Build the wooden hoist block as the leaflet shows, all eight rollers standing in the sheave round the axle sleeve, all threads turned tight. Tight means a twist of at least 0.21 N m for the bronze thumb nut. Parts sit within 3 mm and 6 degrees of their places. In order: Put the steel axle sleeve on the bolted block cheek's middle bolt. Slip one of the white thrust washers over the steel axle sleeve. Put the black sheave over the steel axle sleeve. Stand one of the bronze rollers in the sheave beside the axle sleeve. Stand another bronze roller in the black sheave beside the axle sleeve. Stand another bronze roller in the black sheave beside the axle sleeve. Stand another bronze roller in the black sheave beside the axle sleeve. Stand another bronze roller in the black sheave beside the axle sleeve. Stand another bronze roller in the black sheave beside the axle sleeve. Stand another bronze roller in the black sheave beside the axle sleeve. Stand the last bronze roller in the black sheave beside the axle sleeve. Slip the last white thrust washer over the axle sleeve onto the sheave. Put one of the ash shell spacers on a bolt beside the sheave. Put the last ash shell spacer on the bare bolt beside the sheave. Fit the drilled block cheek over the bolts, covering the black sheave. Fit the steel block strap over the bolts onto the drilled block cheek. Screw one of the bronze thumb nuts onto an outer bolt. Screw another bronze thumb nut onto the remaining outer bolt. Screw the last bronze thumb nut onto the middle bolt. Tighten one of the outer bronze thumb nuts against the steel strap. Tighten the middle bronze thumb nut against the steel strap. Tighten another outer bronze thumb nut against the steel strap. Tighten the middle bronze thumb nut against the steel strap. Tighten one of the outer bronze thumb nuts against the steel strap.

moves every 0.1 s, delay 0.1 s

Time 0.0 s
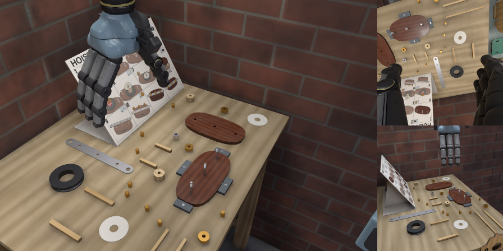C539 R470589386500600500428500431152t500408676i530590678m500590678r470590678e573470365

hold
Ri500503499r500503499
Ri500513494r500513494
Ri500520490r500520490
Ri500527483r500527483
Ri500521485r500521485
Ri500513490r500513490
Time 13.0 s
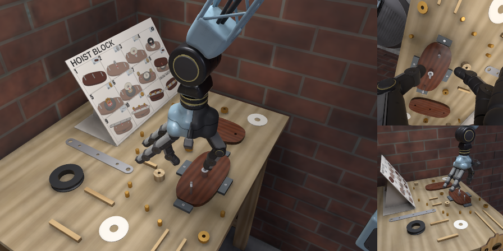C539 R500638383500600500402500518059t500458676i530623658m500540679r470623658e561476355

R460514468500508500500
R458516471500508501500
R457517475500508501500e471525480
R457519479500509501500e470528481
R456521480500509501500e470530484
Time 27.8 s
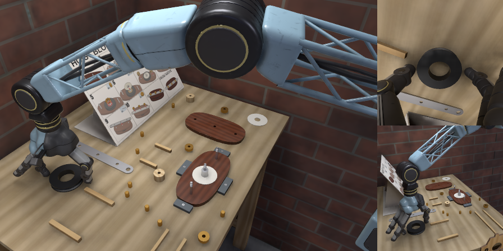C539 R416665399500600500401500517102t500437676i530623658m500562678r470623658e516547368

Rt500505500
Rm500496500
Rm500496500
Rm500496500
Rt500502500m500496500
Rt500503500m500496500
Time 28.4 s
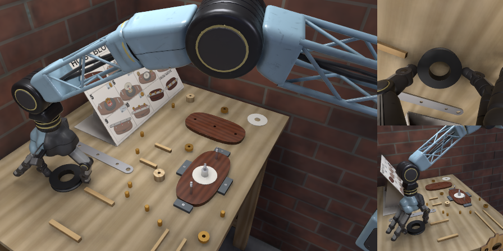C539 R416665399500600500401500517089t500442676i530623658m500554678r470623658e516546368

Rt500503500m500495500
Rt500499500m500499500
Rt500504500i500500499m500493500r500499500
Rt500509500i500496503m500486499r500496503
Rt500512500i500492506m500481498r500493506
Ri500493506r500493505
R502495500t500514499i500495503m500481498r500495504
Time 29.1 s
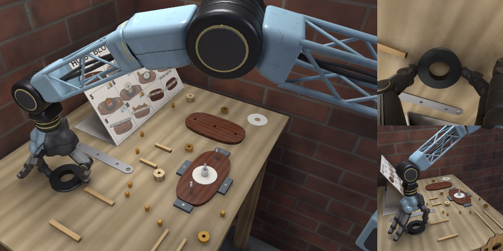C539 R416665399500600500401500517086t500443676i530612668m500552678r470614666e516547368

R504487500i500498502r500495503
R513480500500501500500i500497502r500494504e505474491
R528477501500503500500t500513499i500493504m500480498r500495503
R539476501500505500500i500494503r500494504
R548478502500506500500
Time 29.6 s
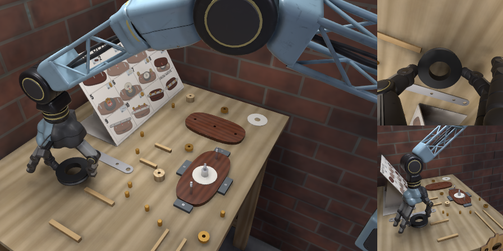C539 R427656399499600500402499521086t500443676i530604672m500552678r470606671e522528365

R552482501500506499500i500495502
R554485500500505499500i500494503r500499500
R554487501500505499500i500493503r500501499
R555489502500506499500r500499500
R554490501499506498500i500497501r500497501
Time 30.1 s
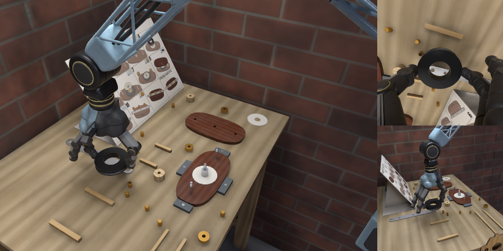C539 R459648400499600500405499532086t500443676i530596676m500552678r470603673e536502363

R554491501499505498500
R555492502500505499500r500496502e524471496
R555493502500506499500r500495502
R555495501500506499500
R555497502499506499500
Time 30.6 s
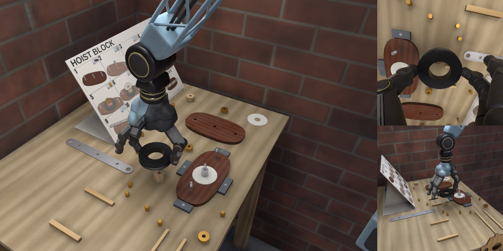C539 R486644401499600500409499541086t500444676i530595676m500552678r470596676e550486363

R555499501499505499500
R554503501500505499500
R548509501500505498500
R533516501
R518522501500502499500
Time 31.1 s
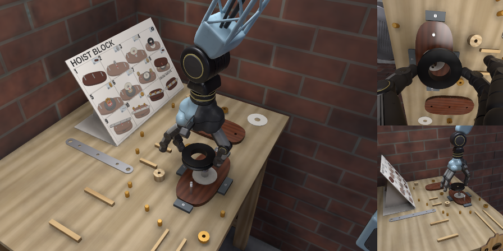C539 R512648402499600500413499548086t500443676i530595676m500552678r470595676e560479367

R507524500
R502523500
R500520500
R500515500
R500507500
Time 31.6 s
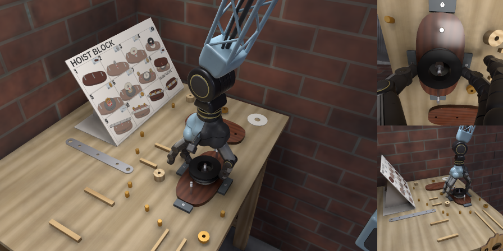C539 R514660402500600500413500550086t500443676i530595676m500552678r470595676e553486371

hold
hold
hold
R501502500500500501500
R501504500501500502500
R501504500501500502500
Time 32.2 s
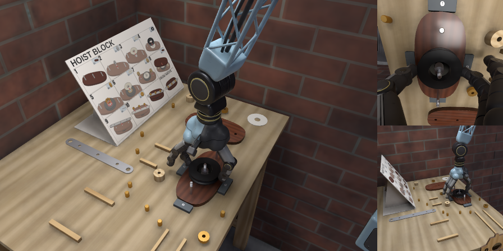C539 R514661402499600501413498549086t500443676i530595676m500552678r470595676e553486372

R500502500
R500501500
hold
hold
hold
Rt500506500m500490499
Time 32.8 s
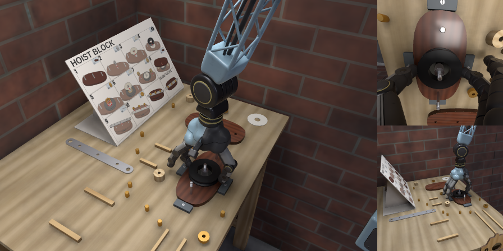C539 R514662402498600501413497549088t500443676i530595676m500554678r470595676e553487373

Rt500501500m500499500
Rt500499500m500501500
hold
Rt500499500m500501500
Rt500499500
Rt500494501i500502499m500505500r500502499
Rt500487501i500514493m500508500r500515492
Rt500487500i500520489m500510500r500520488
Rt500490499i500516490r500519488
Ri500515489r500514490
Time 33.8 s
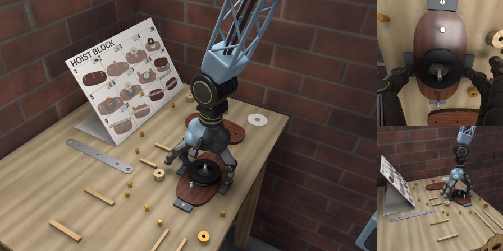C539 R514662402498600501413497549110t500430677i530610668m500564679r470611667e553487373

Ri500511491m500502500r500510493
Rt500500499i500508494r500506495
Rt500502500i500504497r500503497
Rt500503500r500502498
R501496500t500503500
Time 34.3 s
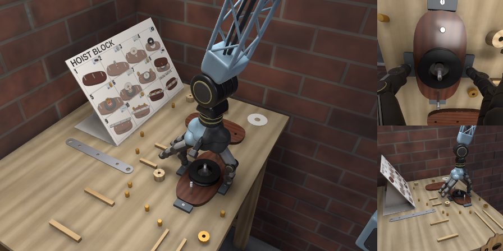C539 R514662402498600501413497549116t500427676i530624657m500566679r470623658e553487373

R501489500t500503500
R500478500
R500467499
R500465500
R501474500i500500499e514485486
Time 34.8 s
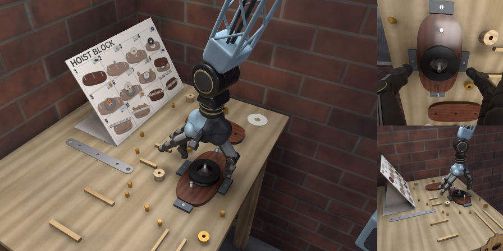C539 R514650402497600501413497549113t500430676i530624657m500566679r470625657e561478368

R500486500e507493490
R499495500i500501499e502498496
Re500500499
hold
hold
